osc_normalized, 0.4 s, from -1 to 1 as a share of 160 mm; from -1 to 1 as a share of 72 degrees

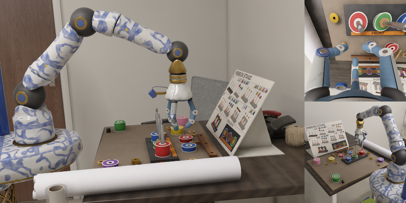R 536 -244 132, -1 1 -100, 72 70 0, 41, tips 0 -29 146, 25 14 146, -25 14 146. Base. Camera 68 -1286 449, 33 92 -20, 94 -35 -5

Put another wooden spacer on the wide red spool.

[0.089, -0.297, -0.345, 0.000, 0.000, 0.000, 0.42, 0.000, 0.000, 0.000, 0.000, 0.000, 0.000, 0.000, 0.000, 0.000, 0.000, 0.000, 0.000]
